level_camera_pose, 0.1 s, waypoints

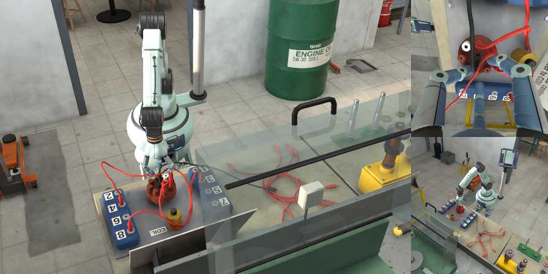R -215 1103 1248, -1 100 -1, -4 -1 -100, 42, tips 0 -25 147, 38 1 146, -21 12 146. Base. Camera 1280, -2 60 80, 100 3 0
R446776562499600499496499400042t500500500i500500500m500500500 B500500500

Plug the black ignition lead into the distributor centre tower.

R446777562499600500487500401040i496504500
